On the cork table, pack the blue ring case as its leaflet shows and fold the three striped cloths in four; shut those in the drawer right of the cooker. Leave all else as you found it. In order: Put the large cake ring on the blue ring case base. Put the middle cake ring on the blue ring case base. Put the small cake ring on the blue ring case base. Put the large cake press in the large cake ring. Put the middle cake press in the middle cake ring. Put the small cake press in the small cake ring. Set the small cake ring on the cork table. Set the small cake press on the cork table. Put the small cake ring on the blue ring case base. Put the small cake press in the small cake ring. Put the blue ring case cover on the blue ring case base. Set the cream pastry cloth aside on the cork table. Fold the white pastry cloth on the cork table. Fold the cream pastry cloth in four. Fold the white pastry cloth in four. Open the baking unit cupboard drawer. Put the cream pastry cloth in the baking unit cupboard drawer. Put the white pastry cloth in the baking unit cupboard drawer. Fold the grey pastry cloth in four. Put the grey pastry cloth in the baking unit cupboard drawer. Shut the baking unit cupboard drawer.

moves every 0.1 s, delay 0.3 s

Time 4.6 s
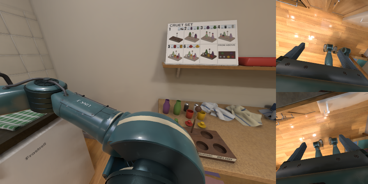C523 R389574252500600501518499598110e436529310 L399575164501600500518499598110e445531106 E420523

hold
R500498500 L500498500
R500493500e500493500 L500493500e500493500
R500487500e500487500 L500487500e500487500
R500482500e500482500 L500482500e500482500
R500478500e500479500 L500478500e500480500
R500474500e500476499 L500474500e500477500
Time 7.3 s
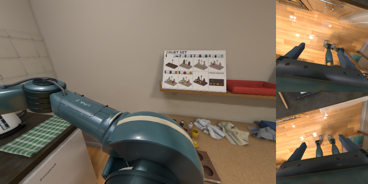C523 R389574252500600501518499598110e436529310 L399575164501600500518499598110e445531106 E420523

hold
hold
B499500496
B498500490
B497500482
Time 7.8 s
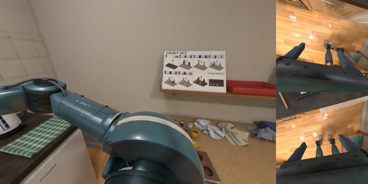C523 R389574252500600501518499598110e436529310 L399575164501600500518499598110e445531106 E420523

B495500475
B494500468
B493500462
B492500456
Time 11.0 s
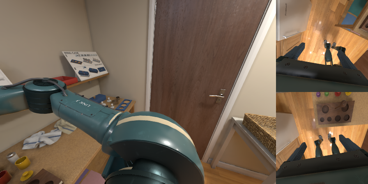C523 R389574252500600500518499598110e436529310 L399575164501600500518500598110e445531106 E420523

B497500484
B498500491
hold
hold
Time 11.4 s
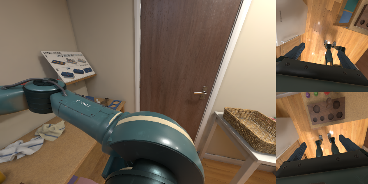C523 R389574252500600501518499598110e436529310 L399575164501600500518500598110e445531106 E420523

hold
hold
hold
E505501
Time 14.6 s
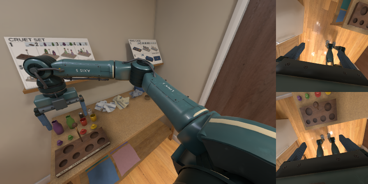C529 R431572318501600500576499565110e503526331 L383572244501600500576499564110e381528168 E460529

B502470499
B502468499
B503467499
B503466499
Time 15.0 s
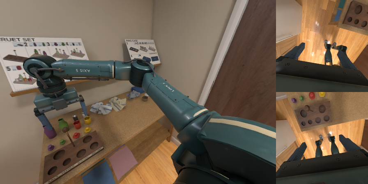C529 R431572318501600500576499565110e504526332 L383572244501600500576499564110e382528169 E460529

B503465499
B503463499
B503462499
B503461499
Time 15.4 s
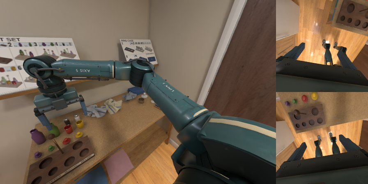C529 R431572318501600500576499565110e503526331 L383572244501600500576499564110e381528168 E460529

B503461499
B503460499
B503460499
B503459499
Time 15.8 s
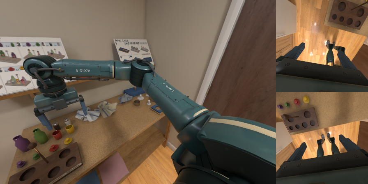C529 R431572318501600500576499565110e503526331 L383572244501600500576499564110e381528168 E460529

B503459499
B503458499
B503459499
B503459499
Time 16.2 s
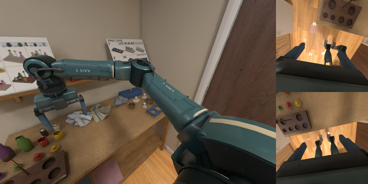C529 R431572318501600500576499565110e503526331 L383572244501600500576499564110e380528168 E460529

B503460499
B503460499
B503460499
B503461499
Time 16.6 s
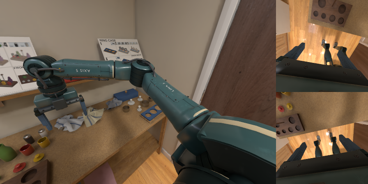C529 R431572318501600500576499565110e503526331 L383572244501600500576499564110e381528168 E460529

B503462499
B503463499
B503464499
B503465499
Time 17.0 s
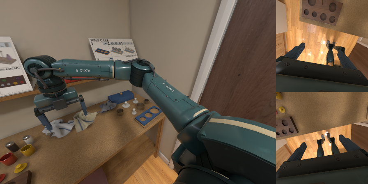C529 R431572318501600500576499565110e503526331 L383572244501600500576500564110e381528168 E460529

B503467499
B503468499
B502470499
B502471499
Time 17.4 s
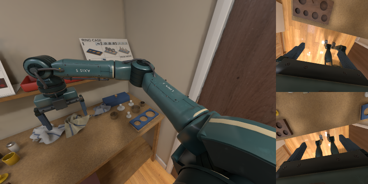C529 R431572318501600500576499565110e503526331 L383572244501600500576499564110e381528168 E460529

B502473499
B502475500
B502477500
B502479499
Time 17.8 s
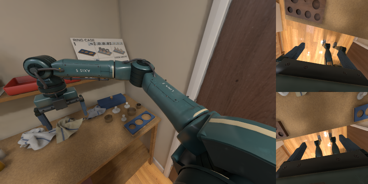C529 R431572318501600500576499565110e503526331 L383572244501600500576499564110e381528168 E460529

B501481499
B501483500
B501485500
B501487499
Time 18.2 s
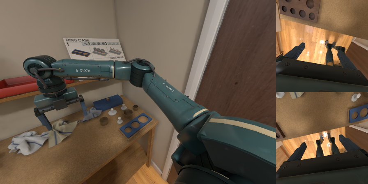C529 R431572318501600500576499565110e503526332 L383572244501600500576499564110e381528168 E460529

B501489499
B501492500
B501495500
B500497500
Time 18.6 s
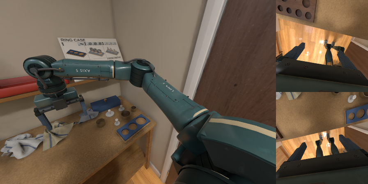C529 R431572318501600500576499565110e504526332 L383572244501600500576499564110e382528169 E460529

hold
hold
hold
hold
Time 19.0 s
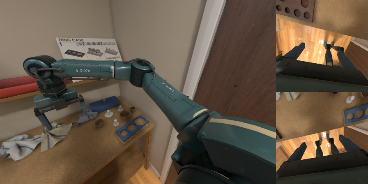C529 R431572318501600500576499565110e504526332 L383572244501600500576499564110e382528169 E460529

hold
hold
E513506
E539520
E571536
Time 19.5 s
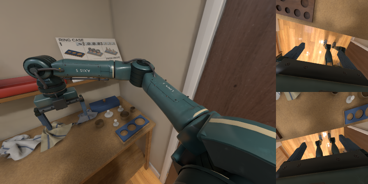C529 R431572318501600500576499565110e504526332 L383572244501600500576499564110e382528169 E460529

E593547
E596548
E576538
hold
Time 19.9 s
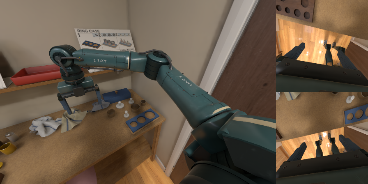C536 R454569332501600500589499545110e529523330 L390569271501600499589499545110e372525199 E473535

hold
hold
hold
hold
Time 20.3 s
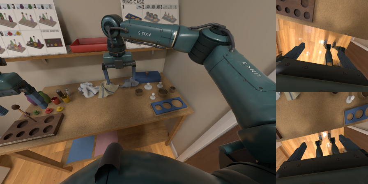C543 R482566342501600500598499522110e554521320 L405567299501600499598499521110e369523234 E488543

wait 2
B503502500
B511508500
B524516500
B535524500
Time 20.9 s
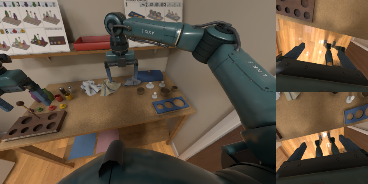C543 R483566342501600500598499520110e555520320 L406566300501600499598499520110e369522236 E488543

B542528501
B544529501
B540527501
B531521500
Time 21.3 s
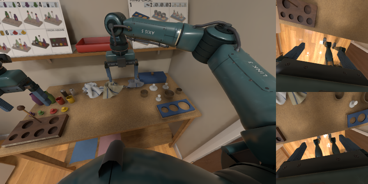C543 R483566342501600500598499520110e555520320 L406567300501600499598499520110e369522235 E488543

B518513500
hold
hold
hold
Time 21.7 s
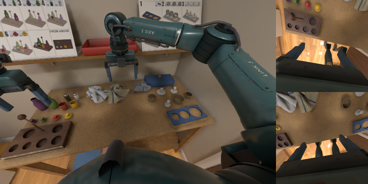C543 R483566342501600500598499520110e556520318 L406567300501600499598499520110e371522234 E488543

hold
hold
hold
hold
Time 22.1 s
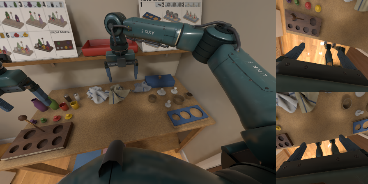C543 R483566342501600500598499520110e554520320 L406566300501600499598499520110e369522236 E488543

R500501500 L500501500
R500506500e500506500 L500506500e500506500
R500513500e500514500 L500513500e500514500
R500520500e500520500 L500520500e500520500
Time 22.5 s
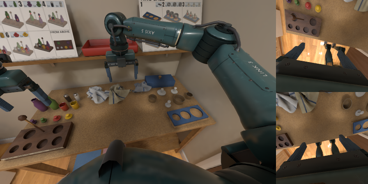C543 R483566342501600500598499520110e555520320 L406567300501600499598499520110e369522235 E488543

R500525500e500523500 L500525500e500522500
R500527500e500524501 L500527500e500524500
R500525500e500523500 L500525500e500523500
R500523500e500522500 L500523500e500522500
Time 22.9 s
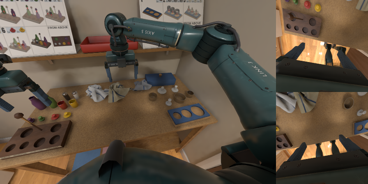C543 R483567342501600500598499520110e555519320 L406567300501600499598499520110e369521235 E488543

R500522500e500522500 L500522500e500522500
R500520500e500521500 L500520500e500522500
R500520500e500521500 L500520500e500521500
R500519500e500520500 L500520500e500520500
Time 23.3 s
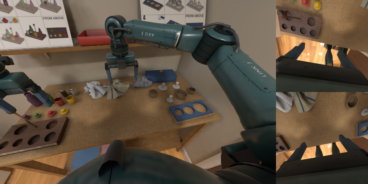C543 R483568342501600500598499520110e555520320 L406568300501600499598499520110e369522235 E488543

R500516500e499518500 L500516500e500519500
R500509500e499513499 L500509500e501514501
R500503500
L500500500
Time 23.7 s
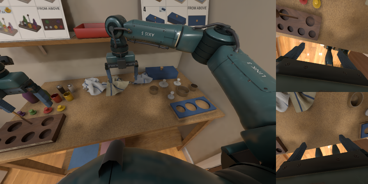C543 R483568342501600500598499520110e555520320 L406568300501600499598499520110e369522235 E488543

hold
hold
hold
E492497
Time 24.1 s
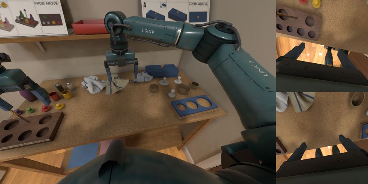C543 R483566342501600500598499520110e555520320 L406566300501600499598499520110e369522235 E488543

E469489
E441478
E424472
E430474
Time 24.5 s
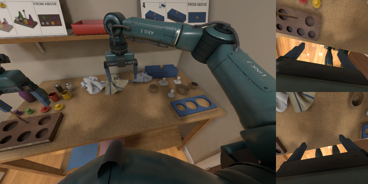C543 R481566342501600500598499522110e553520321 L404566299501600499598499521110e369522233 E488543

E454483
hold
hold
hold
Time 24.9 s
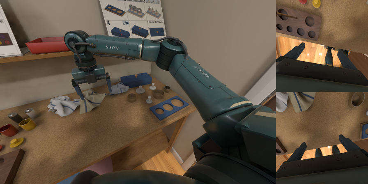C536 R448569330501600500586499550110e523523331 L388569265501600500587499550110e374525192 E470536

hold
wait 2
R511504508501506500500
R521507517501512500500
R526509521501515500500
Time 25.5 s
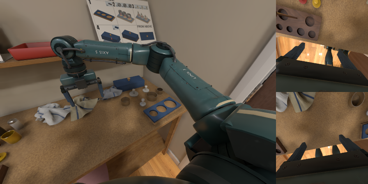C536 R445569328501600500585499553110e520523331 L387569262501600500585499552110e375525188 E468536

R526509521502516499500
R526509520502516499500
R526508520502515499500
R526508521502515500500
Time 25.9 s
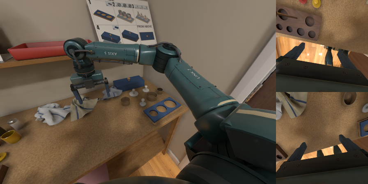C536 R454572335501600502593498538110e530525335 L387569262501600500585499552110e375525188 E468536

R526508521502515500497
R526509520502515499500
R526509520501515499500
R526509520501515499500
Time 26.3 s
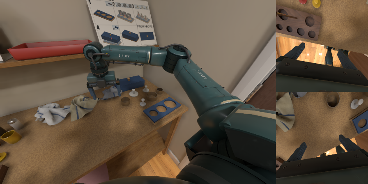C536 R465575344502600505599497515109e541526337 L387569262501600500585499552110e375525188 E468536

R526509521502515500500e522500500
R526508520502515500500
R526508520502515499500
R526509520502515499500
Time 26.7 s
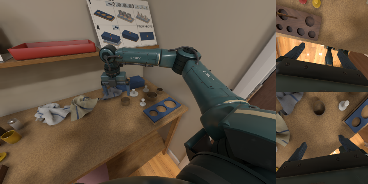C536 R475579351504600506600496496107e547528338 L387569262501600500585499552110e375525188 E468536

R526509521502515499500
R526508520502515500500
R526508520502515500497
R526508520502515500500
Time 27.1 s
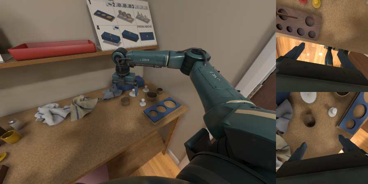C536 R487583361507599508595496471107e558530337 L387569262501600500585499552110e375525188 E468536

R526509521502515499500
R526509520502515499500
R526508520502515500500
R526508520502514500500
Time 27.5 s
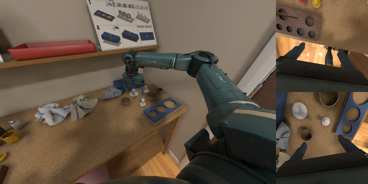C536 R497586369508599509588497452104e563531336 L387569262501600500585499552110e375525188 E468536

R526509520501515499500
R526509520502515499500
R526508521502515500497
R526508520502515500497
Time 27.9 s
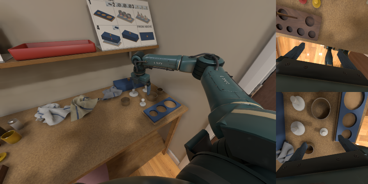C536 R508590377511599509575498434104e569534335 L387569262501600500585499552110e375525188 E468536

R524508518502514499500e505500498
R515505512501508499500
R505501505501503500500
R500500500
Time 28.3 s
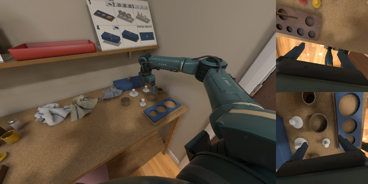C536 R521594387514599509556499417101e572535334 L387569262501600500585499552110e375525188 E468536

hold
hold
hold
R503508504
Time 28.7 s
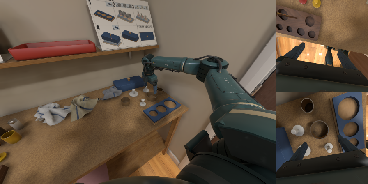C536 R523595389515598509552500415101e573535334 L387569262501600500585499552110e375525188 E468536

R507515508
R509520509
R509519509
R508518508
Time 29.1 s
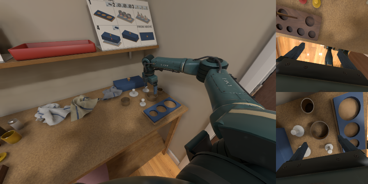C536 R525598391515598509552500415101e572537335 L387569262501600500585499552110e375525188 E468536

R507517507
R505517505
R503517504
R501516502
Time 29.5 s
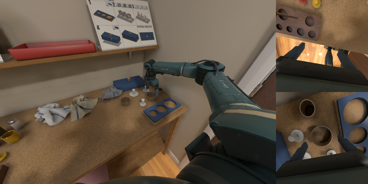C536 R528606394515598509552500415101e572540335 L387569262501600500585499552110e375525188 E468536

R500515500
R500515499
R500515500
R500509500
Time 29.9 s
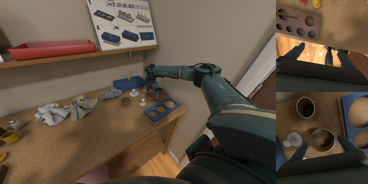C536 R529613395515598509552500415101e571543335 L387569262501600500585499552110e375525188 E468536

R500503500
hold
hold
R500500500500500500497
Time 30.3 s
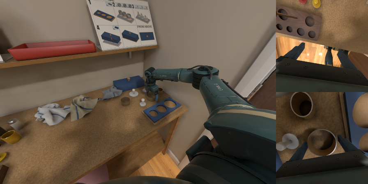C536 R529617395515598509552500415101e570544335 L387569262501600500585499552110e375525188 E468536

R500500500500500500497
hold
R500500500500500500497
hold
R500500500500500500497
hold
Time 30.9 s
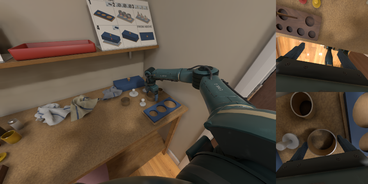C536 R529617395515598509552500415095e570544335 L387569262501600500585499552110e375525188 E468536

R500500500500500500497
hold
R500500500500500500497
hold
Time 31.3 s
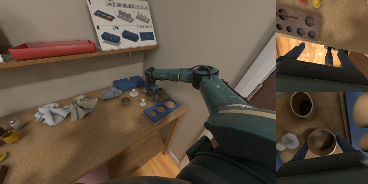C536 R529617395515598509552500415089e570544335 L387569262501600500585499552110e375525188 E468536

R500500500500500500497
hold
R500500500500500500497
hold
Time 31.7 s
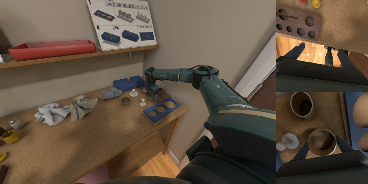C536 R529617395515598509552500415084e570544335 L387569262501600500585499552110e375525188 E468536

R500500500500500500497
R500500500500500500497
R500500500500500500497
R500500500500500500497
R500500500500500500497
R500500500500500500497
R500496500500500500497
R500488500500500500497
R500481500500500500497
R501480500500500500497
R502481499500500500497
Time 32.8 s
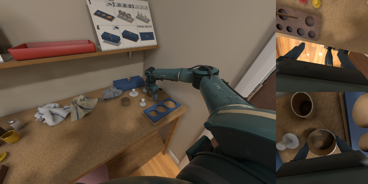C536 R529615395515598509552500415084e571543335 L387569262501600500585499552110e375525188 E468536

R504483497500500500497
R507487494500500500497
R513491491499500500497
R518495487499500500497
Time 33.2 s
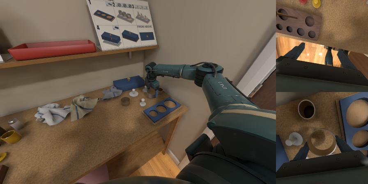C536 R530606394515598509552500415084e573541334 L387569262501600500585499552110e375525188 E468536

R521498484500500500497
R522499483500500500497
R523500483500500500497
R523500483500500500497
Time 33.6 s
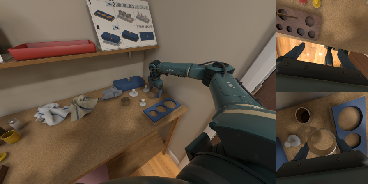C536 R537604389515599509552500415084e582540331 L387569262501600500585499552110e375525188 E468536

R523500482500500500497
R523499483500500500497
R523499483500500500497
R522500484499500500497
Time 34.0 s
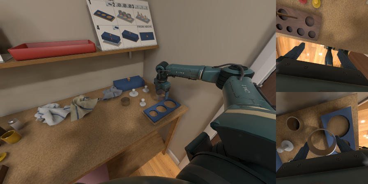C536 R547604382515598509552500415084e593540324 L387569262501600500585499552110e375525188 E468536

R520501485499500500497
R515503489
R510506493
R505508496
